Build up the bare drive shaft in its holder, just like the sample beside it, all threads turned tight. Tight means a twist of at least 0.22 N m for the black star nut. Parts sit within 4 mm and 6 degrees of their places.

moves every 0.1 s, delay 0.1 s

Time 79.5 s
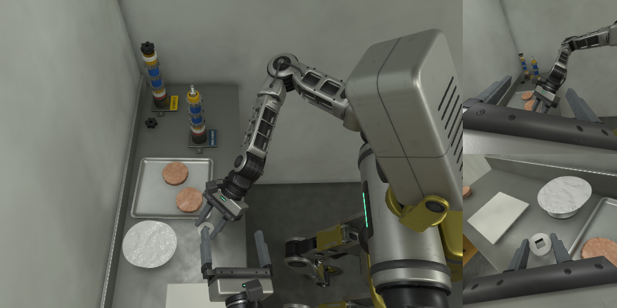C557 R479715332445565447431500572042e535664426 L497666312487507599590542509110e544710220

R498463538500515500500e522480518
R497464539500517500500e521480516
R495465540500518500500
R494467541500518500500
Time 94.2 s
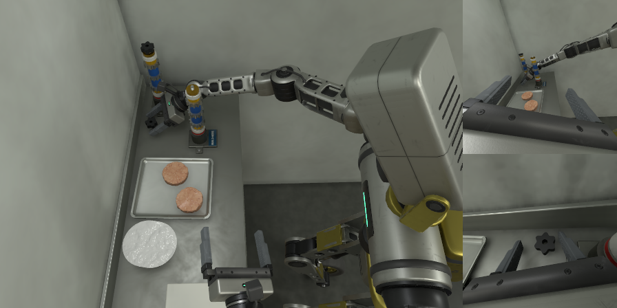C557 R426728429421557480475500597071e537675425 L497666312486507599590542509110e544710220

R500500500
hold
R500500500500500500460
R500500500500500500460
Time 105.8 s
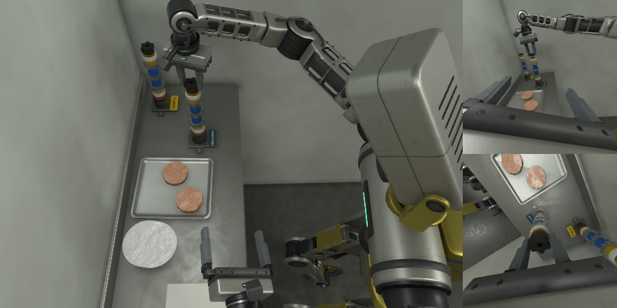C557 R470669417500600500408500540039e538637426 L497666312486507599590542509110e544710220

R500500500500551500500
R500500500500552500500
R500500499500552500500
R500500499500552500500
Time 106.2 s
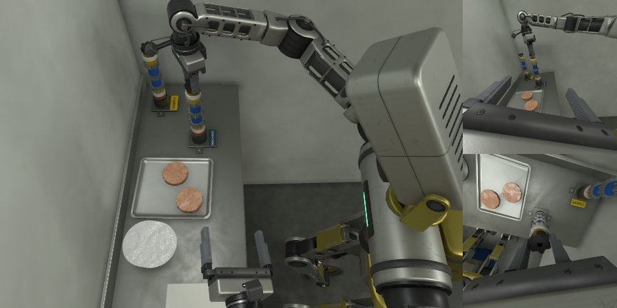C557 R470669417500600500463500593039e538636426 L497666312486507599590542509110e544710220

R500500500500552500500
R500500500500552500500
R500500500500552500500
R500500500500551500500e500496499
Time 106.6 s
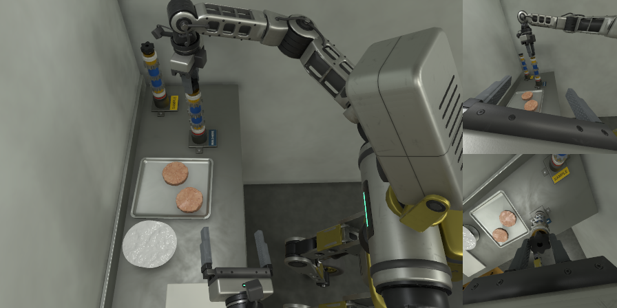C557 R470669417500600500539500592039e538636426 L497666312486507599590542509110e544710220

R500500500500551500500
R500500500500552500500
R500500500500552500500
R500500500500552500500
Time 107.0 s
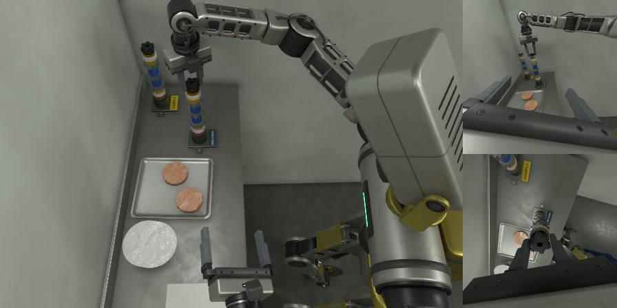C557 R470669417500600500588500547039e539635426 L497666312486507599590542509110e544710220

R500500500500552500500
R500500500500552500500
R500500500500552500500e501496500
R500500500500552500500
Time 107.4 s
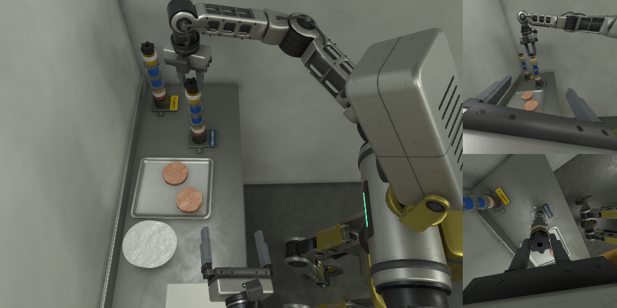C557 R470669417500600500593500462039e539635426 L497666312486507599590542509110e544710220

R500500500500551500500
R500500500500548500500
R500500500500530500500
R500500500500511500500
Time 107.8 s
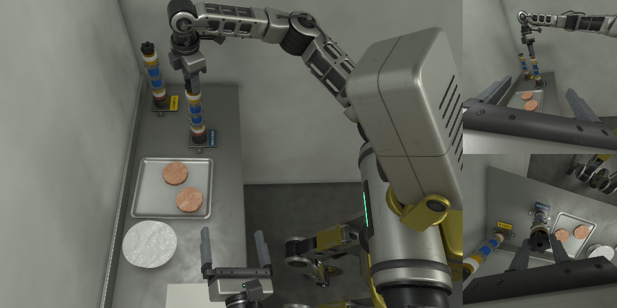C557 R470669417500600500545500411039e539634426 L497666312486507599590542509110e544709220

hold
hold
R500500500500500500513
hold
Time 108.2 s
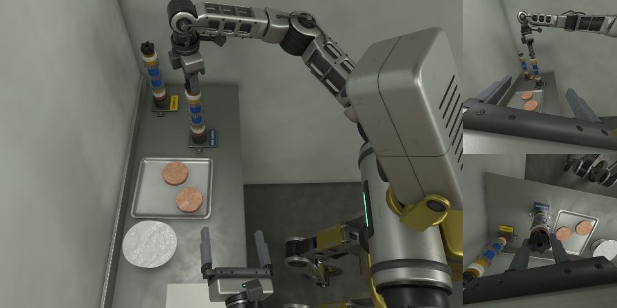C557 R470669417500600500541500409040e539634426 L497666312486507599590542509110e544709220

hold
hold
R500500500500496500500
R500500500500477500500
R500500500500457500500
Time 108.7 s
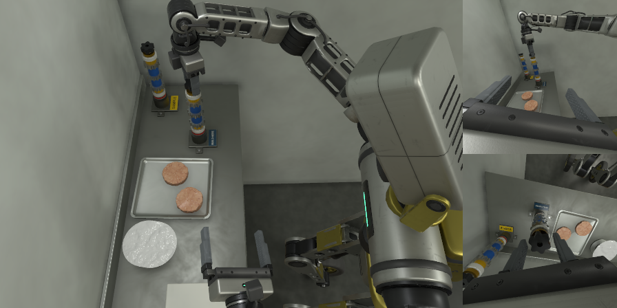C557 R470669417500600500543500410052e539634426 L497666312486507599590542509110e544709220

R500500500500449500500
R500500500500447500500
R500500500500447500500
R500500500500447500500
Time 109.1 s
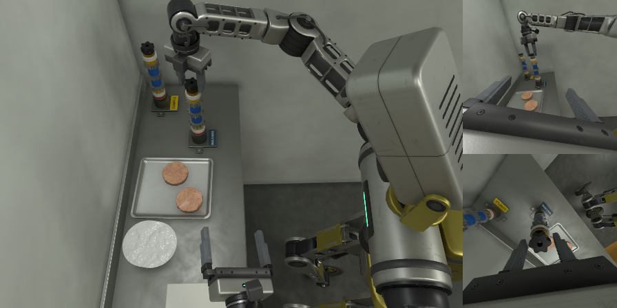C557 R470669417500600500587500451052e539635426 L497666312486507599590542509110e544709220

R500500500500446500500e502499500
R500500500500446500500
R500500500500447500500
R500500500500447500500
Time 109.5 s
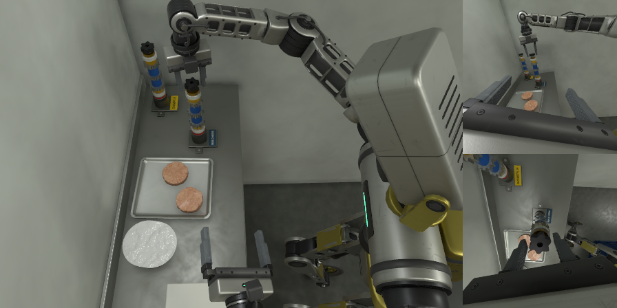C557 R470669417500600500592500538052e539635426 L497666312486507599590542509110e544710220

R500500500500446500500
R500500500500446500500
R500500500500447500500
R500500500500447500500
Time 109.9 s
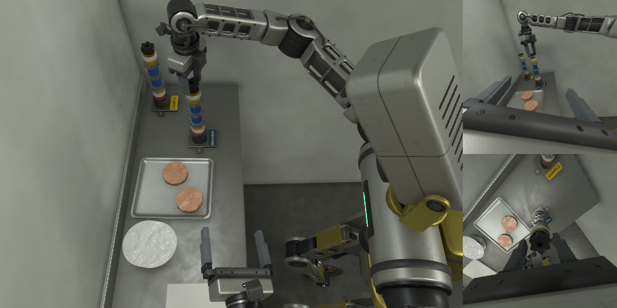C557 R470669417500600500536500593052e538636426 L497666312486507599590542509110e544710220

R500500500500447500500
R500500500500447500500
R500500500500446500500
R500500500499446500500e501498500
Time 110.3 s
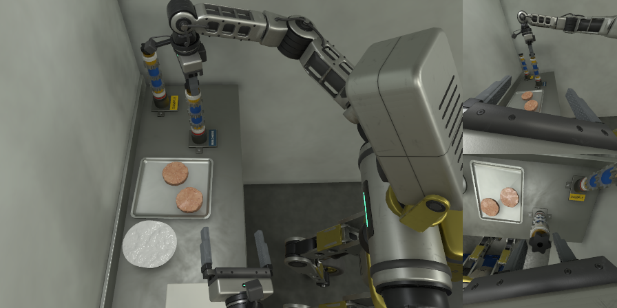C557 R470669417500600500458500591052e538637426 L497666312486507599590542509110e544710220

R500500500499447500500
R500500500500447500500
R500500500500446500500
R500500500500446500500
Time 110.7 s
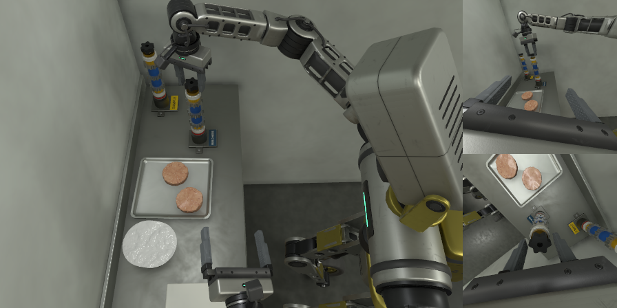C557 R470669417500600500406500533052e538636426 L497666312486507599590542509110e544710220

R500500500500447500500
R500500500500447500500
R500500500500447500500
R500500500500450500500
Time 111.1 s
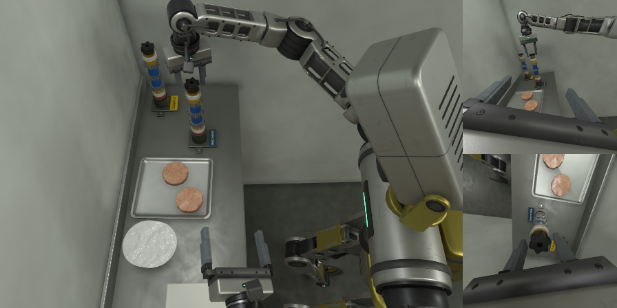C557 R470669417500600500407500464052e538637426 L497666312486507599590542509110e544710220

R500500500500469500500
R500500500500489500500
hold
hold
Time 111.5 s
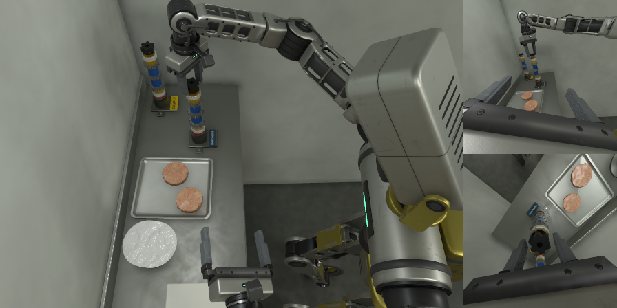C557 R470669417500600500442500418052e538638426 L497666312486507599590542509110e544710220

R500500500500500500460
R500500500500500500460
R500500500500500500460
R500500500500500500490
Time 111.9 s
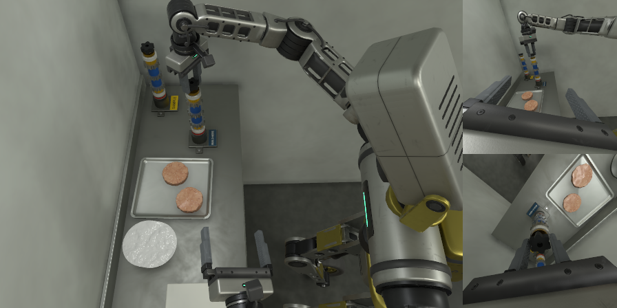C557 R470669417500600500442500418039e538638426 L497666312486507599590542509110e544710220

R500500500500504500490
R500500500500523500490
R500500500500543500500
R500500500500551500500e502496500
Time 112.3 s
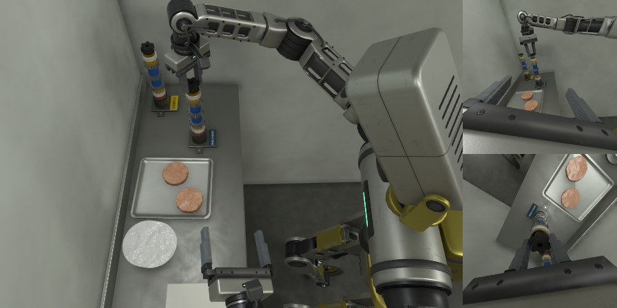C557 R470669417500600500425500434039e538638427 L497666312486507599590542509110e544710220

R500500500500553500500
R500500500500554500500
R500500500500553500500
R500500500500553500500
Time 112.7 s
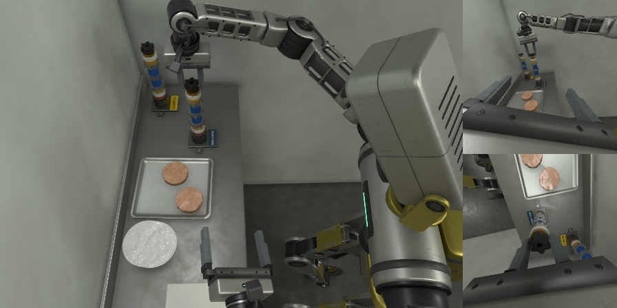C557 R470669417500600500400500508039e538637426 L497666312486507599590542509110e544710220

R500500500500554500500
R500500500500554500500
R500500500500553500500
R500500500500553500500
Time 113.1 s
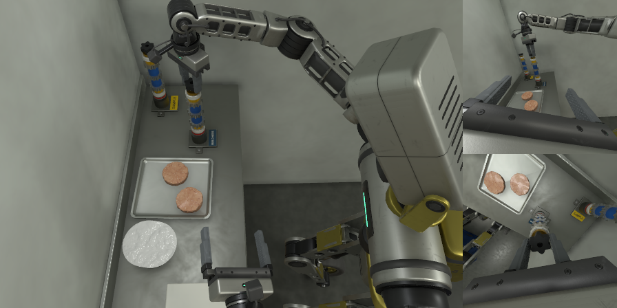C557 R470669417500600500436500577039e538637427 L497666312486507599590542509110e544710220

R500500500500554500500e501496500
R500500500500554500500
R500500500500553500500
R500500500500553500500
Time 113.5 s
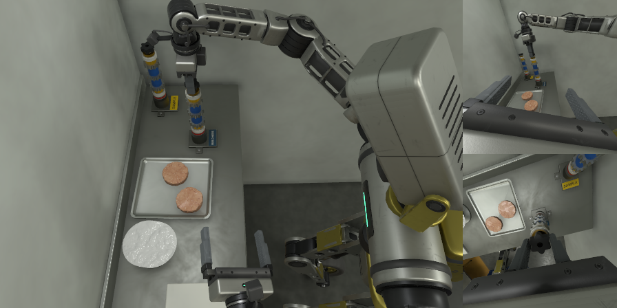C557 R470669417500600500512500599039e538636427 L497666312486507599590542509110e544710220

R500500499500554500500
R500500499500554500500
R500500500500553500500
R500500500500553500500
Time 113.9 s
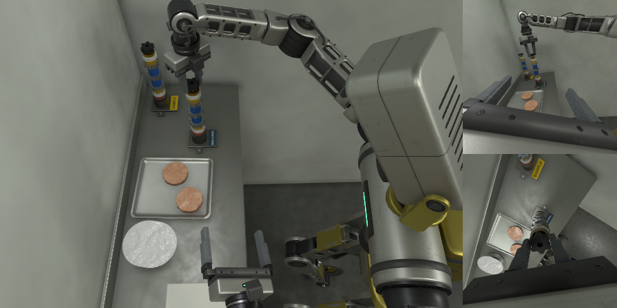C557 R470669417500600500580500560039e539635427 L497666312486507599590542509110e544710220

R500500500499553500500e502496500
R500500499499554500500
R500500499500554500500
R500500499500553500500
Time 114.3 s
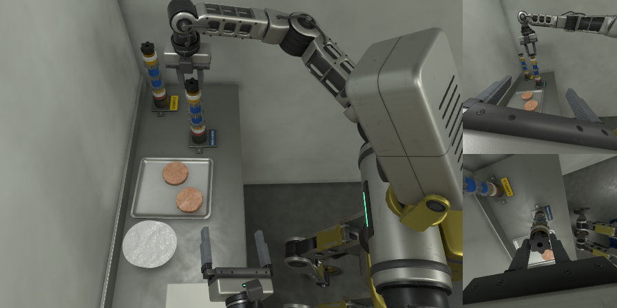C557 R470669417500600500600500494039e539634427 L497666312486507599590542509110e544710220

R500500500499553500500
R500500500499554500500
R500500500500550500500
R500500499500531500500
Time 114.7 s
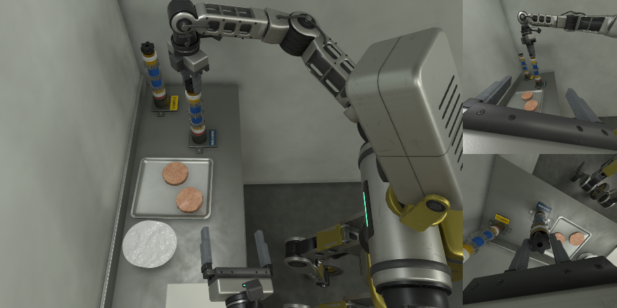C557 R470669417500600500558500418039e539634426 L497666312486507599590542509110e544710220

hold
R500500500499502500500
hold
hold
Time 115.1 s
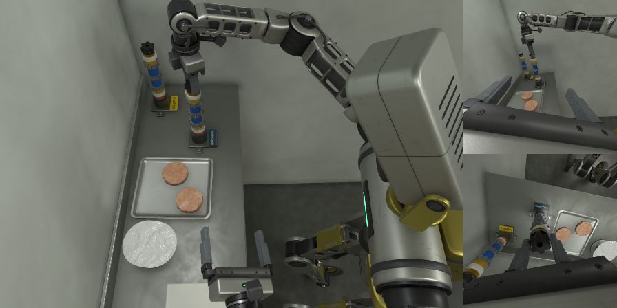C557 R470670417500600500542500409039e539634426 L497666312486507599590542509110e544710220

R500500499500500500513
hold
hold
hold
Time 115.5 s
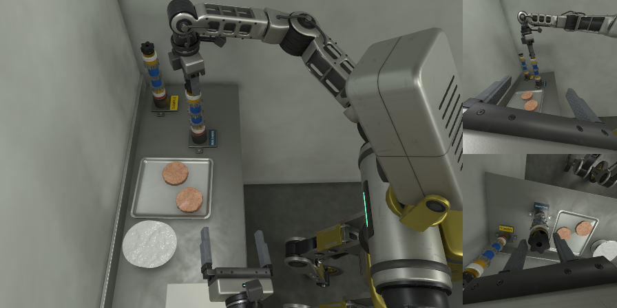C557 R470669417500600501542500409052e539634426 L497666312486507599590542509110e544710220

R500500501500496500500
R500500501500477500500
R500500500500458500500
R500500500500449500500
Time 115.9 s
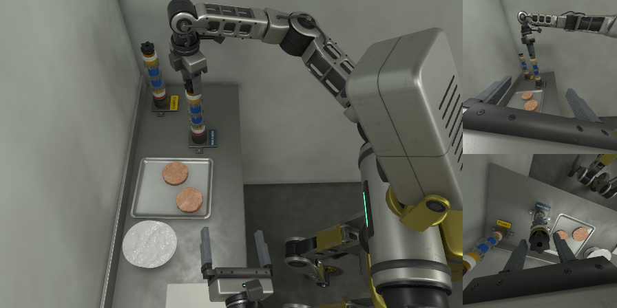C557 R470669417500600500562500421052e539634426 L497666312486507599590542509110e544710220

R500500500500447500500
R500500500500446500500e500499500
R500500500500446500500
R500500500500447500500
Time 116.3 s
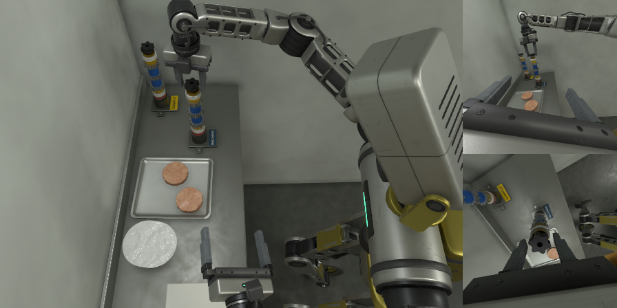C557 R470669417500600500599500490052e539635427 L497666312486507599590542509110e544710220

R500501500500447500500
R500500500500446500500
R500500500500446500500
R500500500500447500500
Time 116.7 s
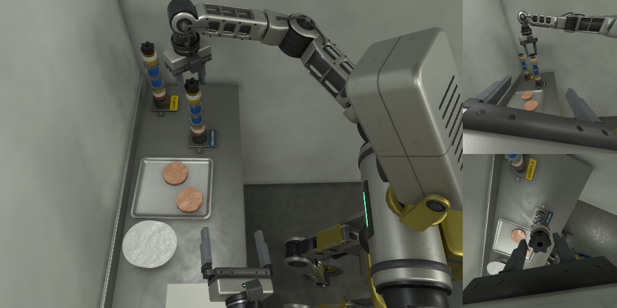C557 R470670417500600500576500565052e539635427 L497666312486507599590542509110e544710220

R500500500500447500500
R500500500500447500500
R500500500500446500500
R500500500500446500500e501498500
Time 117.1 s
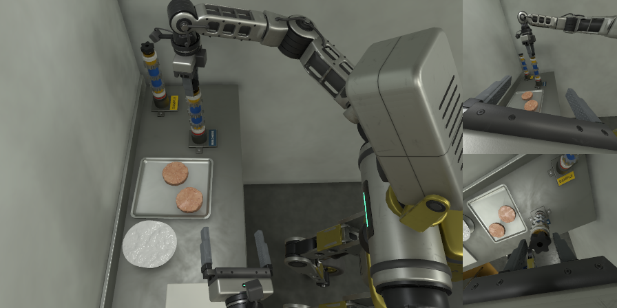C557 R470670417500600500507500600052e538636427 L497666312486507599590542509110e544710220

R500500500500447500500
R499499500500447500500
R500500500500447500500
R500500500500447500500
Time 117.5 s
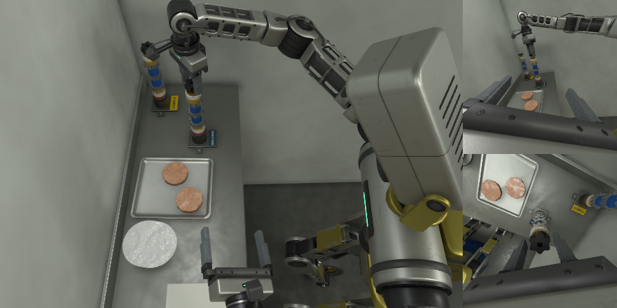C557 R470669417500600500440500580052e538636426 L497666312486507599590542509110e544709220

R500500500500446500500
R500500500500446500500
R500500500500447500500
R500500500500447500500
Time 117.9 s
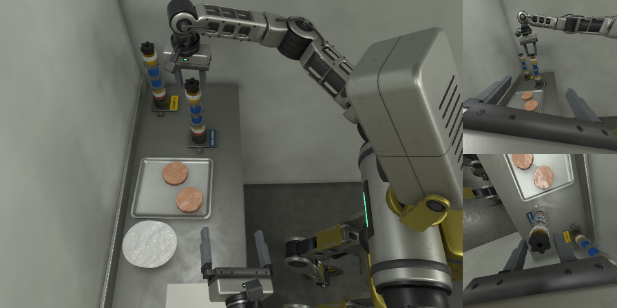C557 R470669417500600500400500502052e538637427 L497666312486507599590542509110e544710220

R500501500500446500500
R500500500500446500500
R500500500500450500500
R500500500500469500500
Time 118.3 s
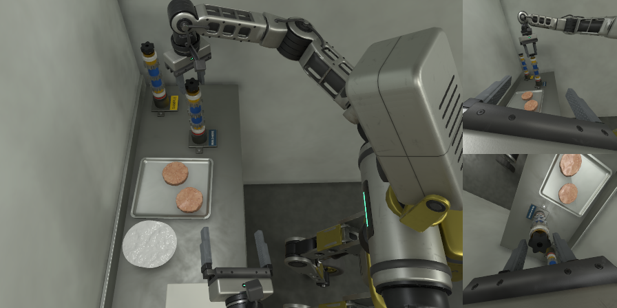C557 R470669417500600500429500430052e538638427 L497666312486507599590542509110e544710220

hold
hold
hold
R500500500500500500460
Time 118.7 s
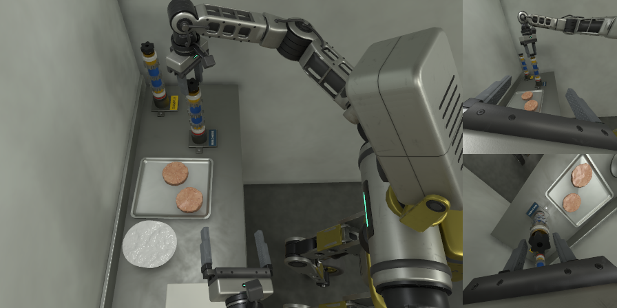C557 R470670417500600500442500418052e538638427 L497666312486507599590542509110e544710220

R500500500500500500460
R500500500500500500461
hold
R500500500500512500500e502496500
R500500500500533500500
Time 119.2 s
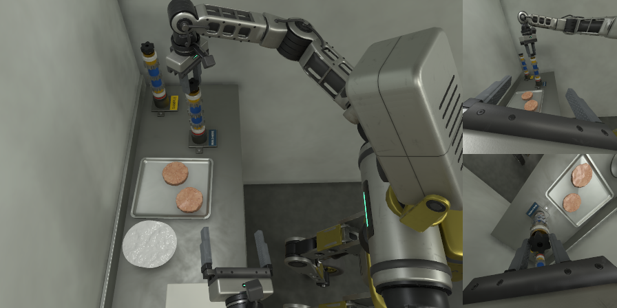C557 R470670417500600500443500418039e538638427 L497666312486507599590542509110e544710220

R500500500500548500500
R500500500500553500500
R500500499500554500500
R500500500500553500500
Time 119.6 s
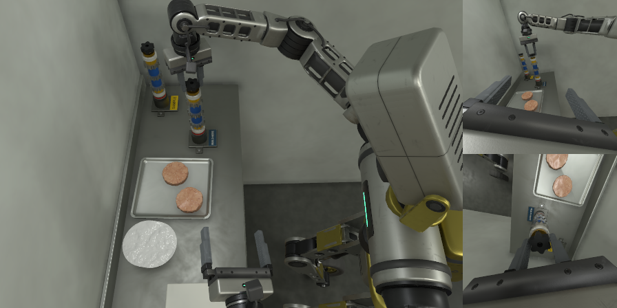C557 R470670417500600500405500467039e538637427 L497666312486507599590542509110e544710220

R500500500500553500500
R500500500499554500500
R500500500500554500500
R500500499500553500500
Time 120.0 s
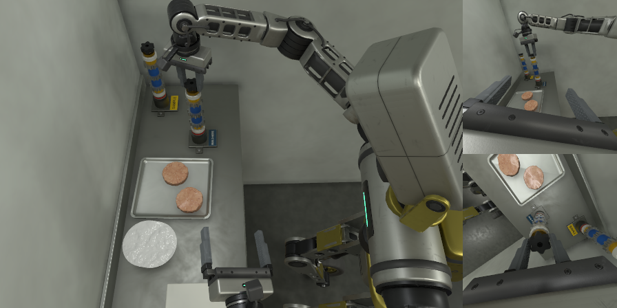C557 R470670417500600500407500536039e538637427 L497666312486507599590542509110e544710220

R500500500500553500500e502497500
R500500500499554500500
R500500500500554500500
R500500499500553500500
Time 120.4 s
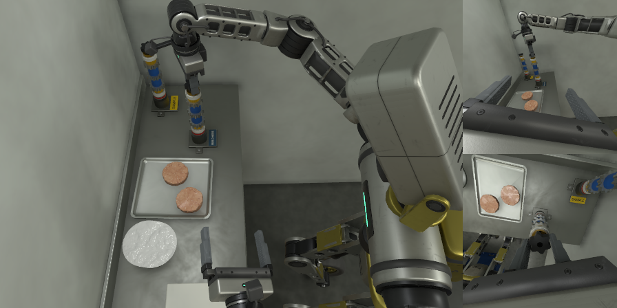C557 R470670417500600500471500596039e538636427 L497666312486507599590542509110e544710220

R500500500500553500500
R500500500500554500500
R500500500500554500500e502497500
R500500500500553500500
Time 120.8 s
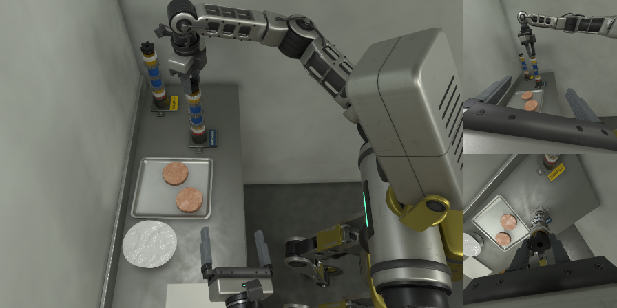C557 R470670417500600500549500587039e538636427 L497666312486507599590542509110e544710220

R500500500500553500500
R500500500500554500500
R500500500500554500500
R500500500500553500500
